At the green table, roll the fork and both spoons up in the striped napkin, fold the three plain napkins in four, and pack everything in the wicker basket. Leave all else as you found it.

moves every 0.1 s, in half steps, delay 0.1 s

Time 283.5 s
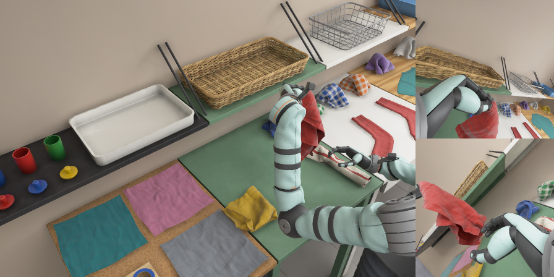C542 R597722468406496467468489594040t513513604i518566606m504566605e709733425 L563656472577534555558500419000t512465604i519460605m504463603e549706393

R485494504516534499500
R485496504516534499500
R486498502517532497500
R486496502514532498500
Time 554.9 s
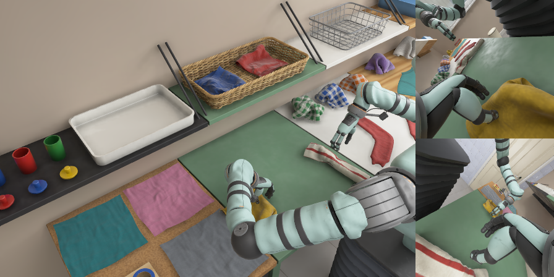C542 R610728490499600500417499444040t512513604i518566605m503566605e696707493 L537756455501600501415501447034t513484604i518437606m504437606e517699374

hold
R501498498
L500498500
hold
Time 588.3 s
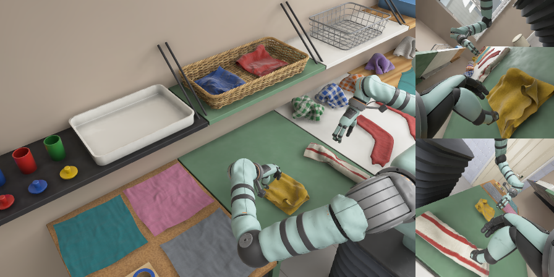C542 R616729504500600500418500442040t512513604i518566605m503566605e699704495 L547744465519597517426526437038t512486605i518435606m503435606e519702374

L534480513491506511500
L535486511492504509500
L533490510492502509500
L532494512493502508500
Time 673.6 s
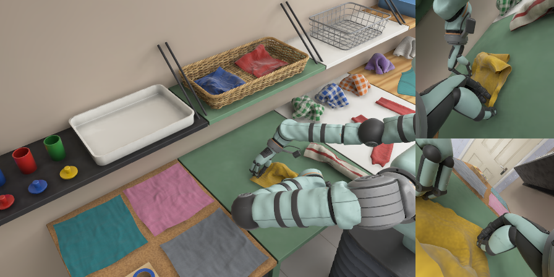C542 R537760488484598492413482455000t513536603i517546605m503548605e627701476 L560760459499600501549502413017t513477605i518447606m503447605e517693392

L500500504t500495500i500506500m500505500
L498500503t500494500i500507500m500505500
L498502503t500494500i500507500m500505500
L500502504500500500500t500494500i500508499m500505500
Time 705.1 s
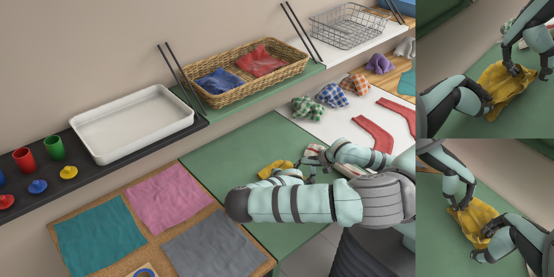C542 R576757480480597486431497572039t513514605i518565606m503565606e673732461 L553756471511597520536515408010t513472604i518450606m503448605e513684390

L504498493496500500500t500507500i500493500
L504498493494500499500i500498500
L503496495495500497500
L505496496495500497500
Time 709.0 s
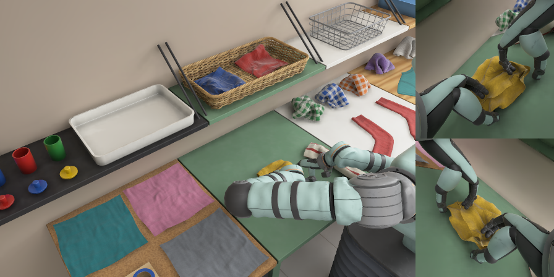C542 R576760480481598489431495572038t513514605i518565606m503565605e673732460 L555758469512599510537505407041t513488605i518434606m503433606e513682393

hold
hold
L500498500t500503500i500497500m500496500
L499498502499500502500t500505500i500495500m500494500
L501496503496500502500m500495500
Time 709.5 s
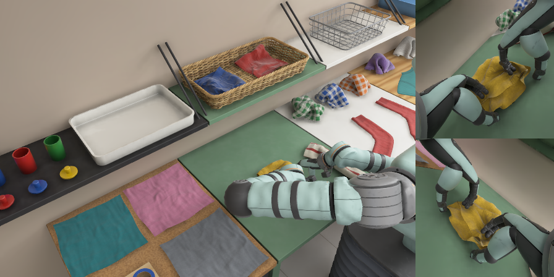C542 R576760480482598489431495572039t513514605i518565606m503565605e673732460 L554758469511599509537504407044t513489605i518433606m503433605e513682393

L500496504496500502500
L501498503498500503500
L501498503498500503500
L502496501
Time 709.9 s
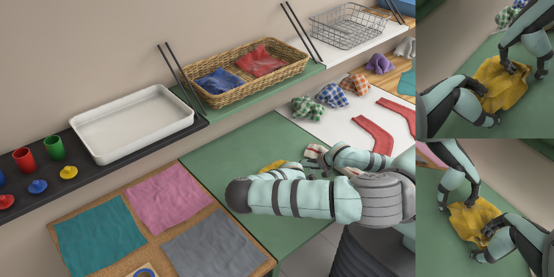C542 R576760480482598489431495572039t513514605i518565606m503565605e673732460 L554758470509599507536503407050t513492605i518429606m503429605e513682395

hold
Rm500500501
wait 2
L503502499
L503506499
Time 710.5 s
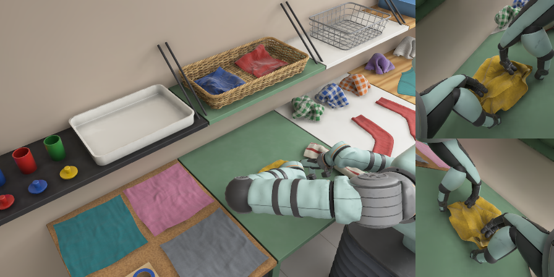C542 R576759480481598489431495572038t513514605i518565606m503565605e673732460 L554758470509599507536503407051t513492605i518429606m503429605e514682396

L500506500
L500506500
L501504498
hold
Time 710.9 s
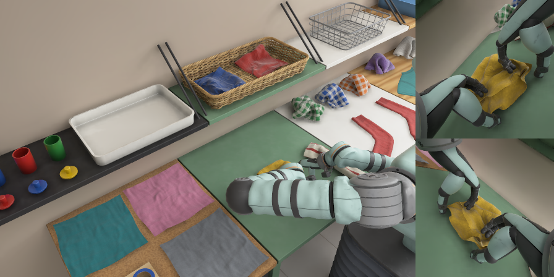C542 R576759480481598489431495572038t513514605i518565606m504565605e673732460 L554759470509599507536503407050t513492605i518429606m503429605e514683396

hold
hold
Lm500500501
R501502498 L503502499
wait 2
R500500500
Rm500499500
L501502498m500499501
hold
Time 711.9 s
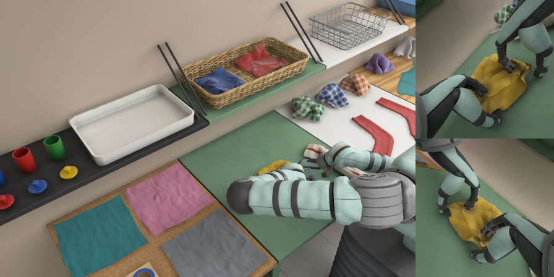C542 R576760480481598489431495572038t513514605i518565606m504564605e673732460 L554760470508599507537504407051t513493605i518429606m504429605e514683396

hold
Rm500501500 L503500499496500500500
L503498499493500500500
L503496499493502500500
L503496499495502501500
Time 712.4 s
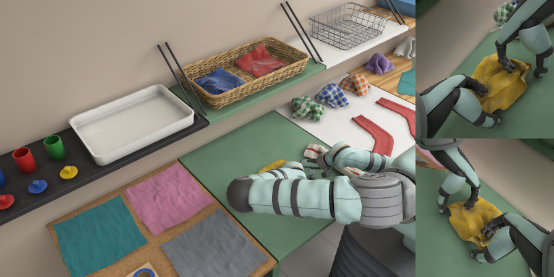C542 R576760480482598489431495572038t513514605i518565606m504565605e673732460 L554759470508600504536501407051t513493605i518429606m504429606e514682397

L503496499495500501500
hold
L501498498
hold
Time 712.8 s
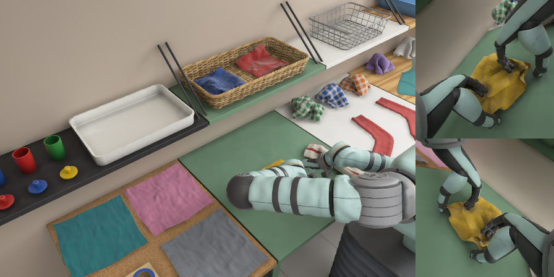C542 R576760480482598489431495572038t513514605i518565606m503565605e673732460 L554759470507600502536499407051t513493605i518429606m504428606e514681398

Rm499501501
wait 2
R503500499 L503500495
L505500491m500500499
L506498490
L508498491500500500500
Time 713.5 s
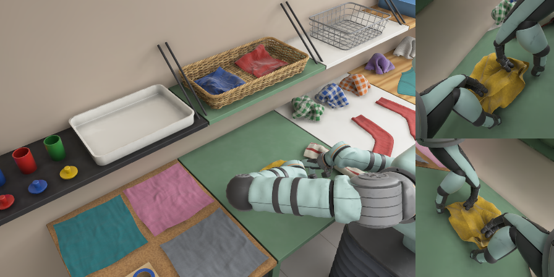C542 R576760480481598489431495572039t513514605i518565606m503565605e673732460 L555759469507600502536499407051t513493605i518429606m504428605e514682397

L508498491
Rm500500501 L506498490m500501500
L506498490
L507498488
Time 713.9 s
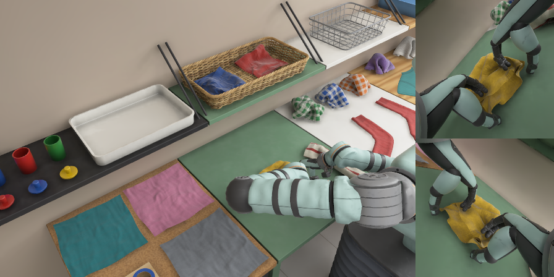C542 R576760480481598489431495572038t513514605i518565606m503565605e673732460 L556759467507600502536499407051t513493605i518429606m504428605e514682396

L506498490
L507498492
Rm500501500 L507498492
hold
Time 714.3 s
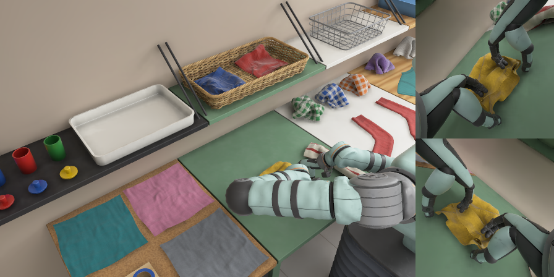C542 R576759480481598489431495572038t513514605i518565606m503564606e673732460 L557759465507600502536499407051t513493605i518429606m504429605e514683395

hold
L501494498m500500501
L501492498502500501500
L501492498
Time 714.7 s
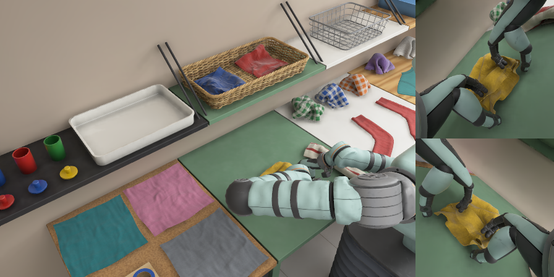C542 R576760480481598489431495572038t513514605i518565606m504565605e673732460 L557759464507600502536499407051t513493605i518429606m504429605e514683395

L503492499
hold
hold
hold
L502496497
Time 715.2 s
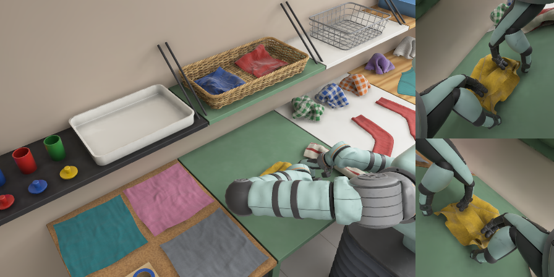C542 R576760480481598489431495572038t513514605i518565606m504565605e673732460 L557758464507600502536500407051t513493605i518429606m504429606e514683395

hold
L504498493
L507498492
L508498491
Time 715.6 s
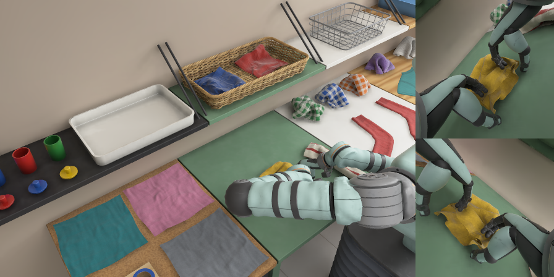C542 R576760480481598489431495572038t513514605i518565606m504565605e673732460 L558758463507600503536500407051t513493605i518429606m504429606e513683394

L508498491
Rm500500501 L506498490
L506498490e500498500
L508498491e499498502
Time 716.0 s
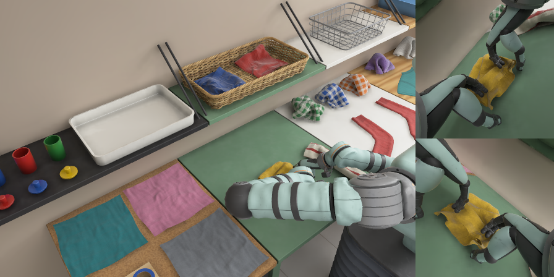C542 R576760480481598489431495572038t513514605i518565606m504565605e673732460 L559758461507600503536500407051t513493605i518429606m504429606e513684393

L508498491e500502500
L505498491
hold
hold
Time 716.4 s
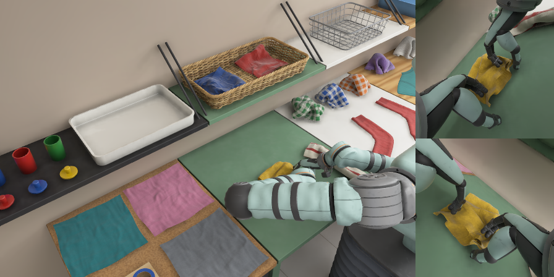C542 R576760480481598489431495572038t513514605i518565606m504564605e673732460 L560758460507600503536500407051t513493605i518429606m504429606e513684393

hold
L503490499
Rm499501501 L503484499
L501478498
L501474498
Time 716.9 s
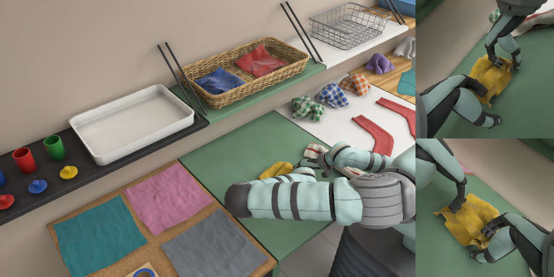C542 R576759480481598489431495572038t513514605i518565606m503565606e673732460 L560756460507600503536500407051t513493605i518429606m504429606e513682393

Rm500501500 L501476498
L503482499
L502490501
hold
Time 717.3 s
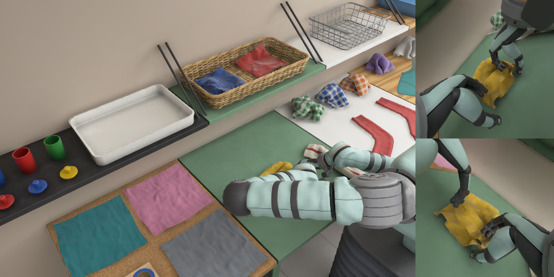C542 R576760480481598489431495572038t513514605i518565606m503565605e673732460 L560752459507600503536500407051t513493605i518429606m504429606e512680392

hold
hold
L500496500500498500500t500505500i500494500m500495500
L501496503501498498500
L500498504504496498500
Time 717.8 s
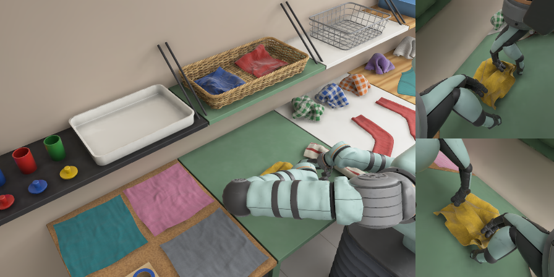C542 R576760480481598489431495572038t513514605i518565606m504565605e673732460 L560752460507600503537500407056t513495605i518426606m503426606e512680392

L497498505504496498500
L498498508502494497500t500501500
L497498510503494495500
L496498511503494495500
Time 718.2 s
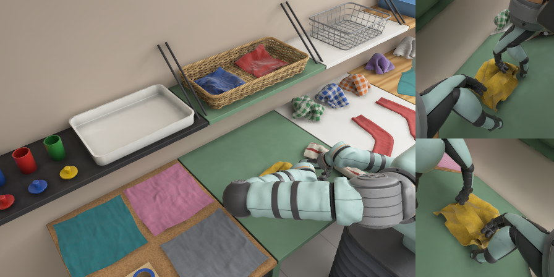C542 R576760480481598489431495572038t513514605i518565606m504565605e673732460 L559752461509599505540501409061t513498605i518423606m503424606e512681392

L496498511505494496500
L496500511505494496500
L498502511502496497500e503500506
L498508511501498498500e504500509
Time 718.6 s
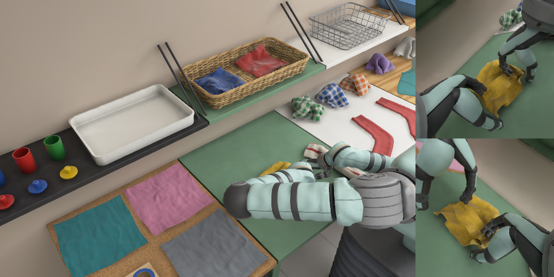C542 R576760480481598489431495572038t513514605i518565606m504565605e673732460 L558752464512599508544502410062t512498605i518423606m503424606e512682391

L498514508
Rm499501501 L501516503
L502516501
L502514501
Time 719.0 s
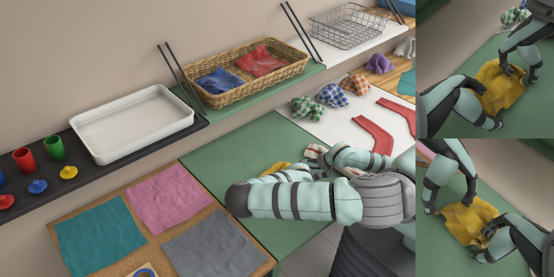C542 R576760480481598489431495572038t513514605i518565606m503565605e673732460 L557756466513599509545502411062t512498605i518423606m503424606e513684393

L500512500
L501508498
L503504499
hold
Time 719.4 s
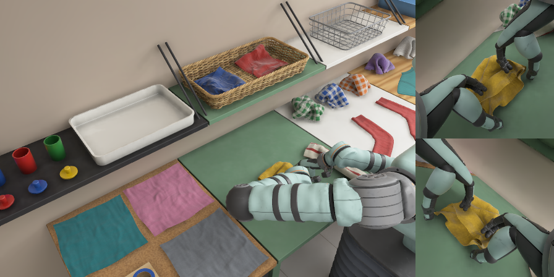C542 R576760480481598489431495572038t513514605i518565606m503565605e673732460 L557759466513599509545502411062t512498605i518423606m504424606e514686393

Lm500500499
Rm500500501
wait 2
L501500498
L503502499
Rm500501500 L503502499
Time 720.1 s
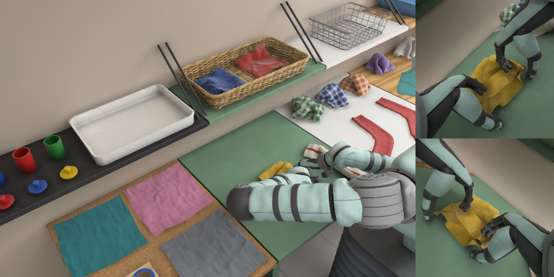C542 R576759480481598489431495572038t513514605i518565606m503564606e673732460 L557759466513599509545502411062t512498605i518423606m504423605e514686393

R501502498 Lm500500501
L502502501
hold
L501502498
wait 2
Rt500503500i500496500m500498501 Lt500498500i500501500m500503501
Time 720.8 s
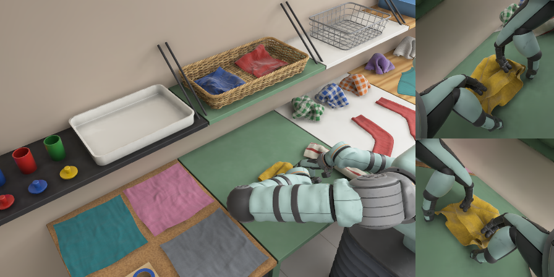C542 R576760479481598489431495572038t513514605i518565606m503565605e673732460 L557759466513599509545503411062t512498605i518423606m503423605e514686393

R500500500t500505500i500494500m500495500 L502502501t500496500i500504500m500505501
R499500502t500505500i500494500 L500502504
R499502502t500505500i500494500m500495500 L500502504t500496500i500504500m500505501
R499500502t500505500i500494500m500495500 L501502503t500496500i500504500m500505500
Rt500505500i500494500 L501502503i500504500m500505500
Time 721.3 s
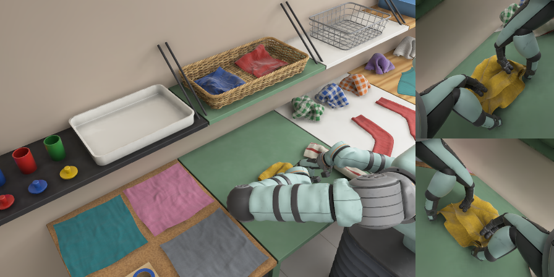C542 R576760480481598489431495572029t513519605i518558606m504561605e673732460 L557759467513599509545503411055t513494605i518427606m503427605e514686393

R499502502t500505500i500493500m500496501 L501502503t500496500i500504500m500505500
Rt500505500i500493500m500496501 L501502503i500504500m500505501
R500500500t500505500i500493500m500496501 L501502503t500496500i500504500m500505501
R500502500t499505499i500493499m500495500 L501502503t500496500i500505500
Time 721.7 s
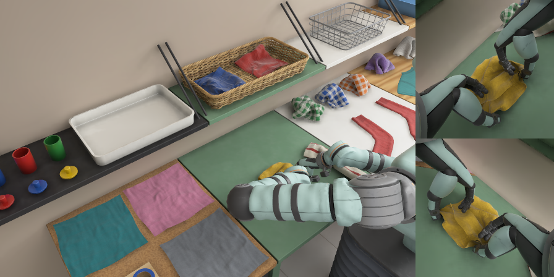C542 R575760481481598489431495572017t513525605i518551606m504556605e673731461 L556759468513599509545503411046t513490605i518432606m503432605e515686394

R499504502t499505500i500493499m500495500 L501502503t500496500i500505500m500505501
Rt500505500i500493499m500495500 L501502503t500496500i500506500
R500502500t500505500m500496500 L500502504t500496500i500506500m500505500
R500502500t500507499i500494498m500501500 L500502504t500496500i500506500m500505500
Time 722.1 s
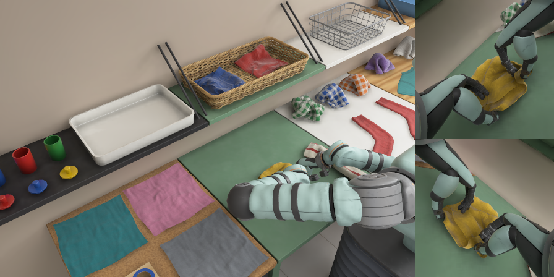C542 R575759481481598489431495572007t513528605i518544606m504551605e672731461 L556759469513599509545503411035t513485605i518439606m503436605e515686394

R499502502t500508498i499496499m500499500 L501502503t500496500i500506500m500505500
Rt501515495i499491497m500496499 L501502503t500495500i500507500
R499502502t502521492i498487495m500494498 L500502504t500495500i500507500m500504501
R498502503t503522491i498486494m500494498 L500502504t500495500i500507500m500504501
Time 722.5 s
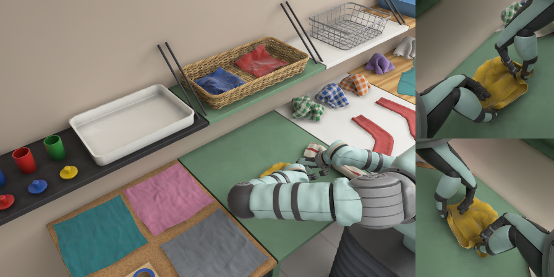C542 R574759481482598489431495572004t512529605i518542605m504550605e672731461 L556759470513599509545502411026t513481605i518445606m504441605e515686395

R498502503t503522491m500495498 L499502502t500495500i500507500m500504501
R499502502 L499502502t500495500i500507500m500504501
R499502502i497487494 L500502504t500494499i500508499m500504500
R498502503 L500502504t500494499i500508498m500504500
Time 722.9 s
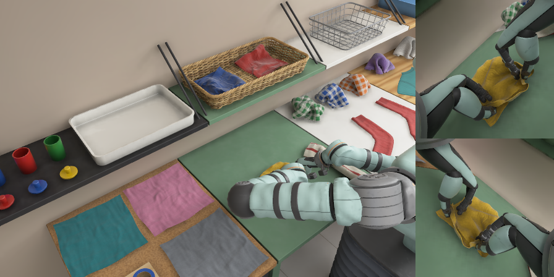C542 R574760482482598489431495572000t511531605i519540605m504547604e671731462 L555759471513599509545502411012t513475605i518454606m504447605e515685395

L501502503t500495500i500507498m500504501
R499502502 L501502503t500496500
R499502502 L501502503t500495500m500504501
Lt500493499m500504500
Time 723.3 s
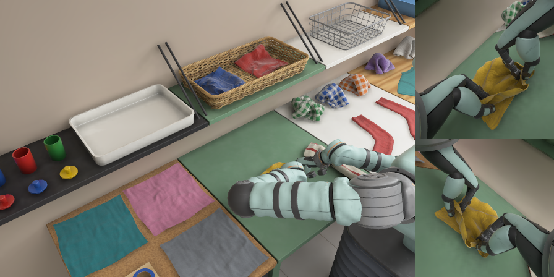C542 R573760482482598489431495572000t510531605i517541605m504547604e671731462 L554759472513599509545502411004t513472605i518459605m504451605e515685396

L500504500t500492499m500504500
Lt500497499m500504500
L501502498t500495499i499503499m500499501
Lt501487496i498508497m500501499
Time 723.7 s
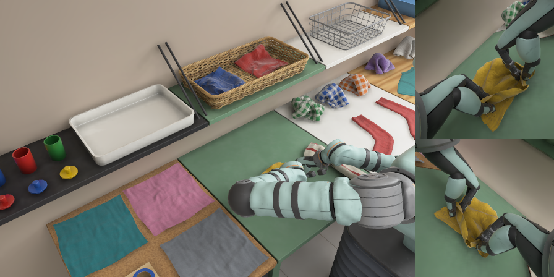C542 R573760482481598489431495572000t510531605i517541605m504547604e670731462 L554759472513599509545502411001t513471606i518460605m504455605e515685396

Lt502480493i498512495m500503498
Lt502476491i498515493m500505498
Rt504520493i499488495m500497499 Lt502478492i499512494m500503499
R503500499t503508497i500500499m500504501e502498508 L503502495t501493497i501498500m500492501
R504500498502502501500t503491500i501517502m500513502e505496512 L502500492502500501500t501514500i501477502m500478502
R504500498t503483500i501523500m500517501 L502498492t501524500i500468501m500475502
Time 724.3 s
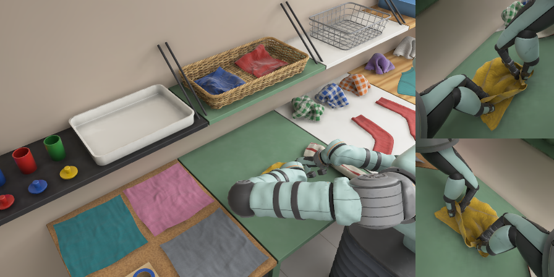C542 R573760482481598490432495573003t511531604i517544606m504550604e671731463 L555760472513599509545503411005t512470605i518455606m504450604e515686395

R505498496t502480500i501523499m500517501 L504498493502500501500t500526499i499470498m500477501
Rt500488500i500513498m500514500 L506498494t500516499i499479497m500479499
R503496495502500501500m500510501 L506498494502500501500t500506499i500493499m500483499
Rm500506500 L503496495i500499501m500488499
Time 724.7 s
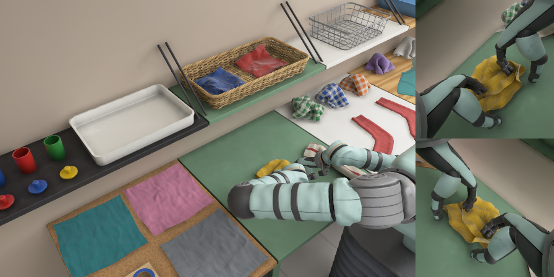C542 R574760482481598490432494573040t513514604i518565605m504568605e672731463 L555759470512599511545504411059t513495605i518424604m504423604e515686394

R505496496m500499500 L504496493502500501500i500502501m500499500
R505496496501500503500i500499501m500496500 L505496491i500502500m500506501
R505496496m500495500 L504494493502500501500m500507501
R504494498502500501500t500501500 L506494494m500505501
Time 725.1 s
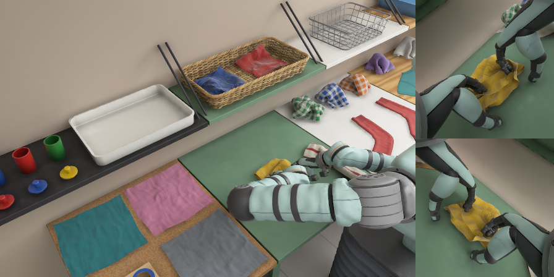C542 R575759481480597491432492573040t513513604i518565605m504566605e673731462 L556759469512599512545505411057t513495604i518426605m504424605e515687393

R504494498 L506496494502500501500
R505496496502500501500 L503496495
R505496496 L504496493502500501500
L504496493
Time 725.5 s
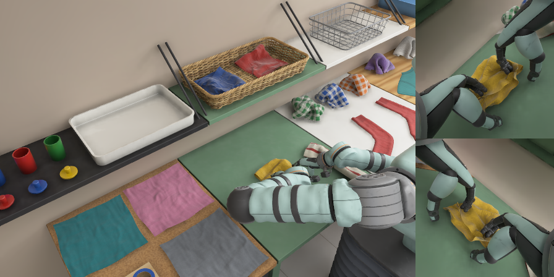C542 R575759481479597492432491573038t513514604i518564606m504565605e674731462 L556759468511599513545506411056t513495604i518426605m504426605e515687392

R504496498502500501500 L504496493502500501500
R505496496 L504496493
R505496496 L504496493502500501500
R505496496501500503500 L504494493
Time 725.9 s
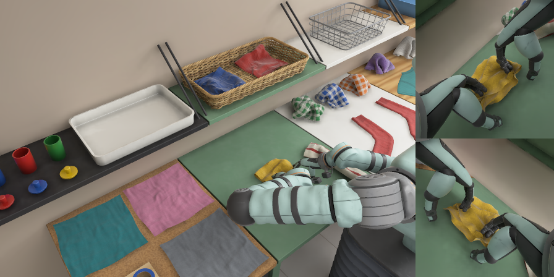C542 R576758480479597493432491573038t513514604i518564606m504565605e674731461 L557758467511598514545508411056t513495604i518426605m504426605e514688391

L503494495502500501500
L504496498
hold
hold
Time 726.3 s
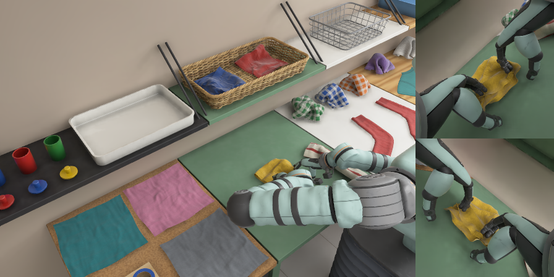C542 R576758480478597493432490573038t513514604i518564606m504565605e675732461 L557758466510598515545509411056t513495604i518426605m504426605e514688390

R501498498503500502500 L501500498503500502500
R501500498505500503500 L501502498505500503500
R504502498504500505500 L504502498505500503500
R504502498504500505500 L504502498505500503500
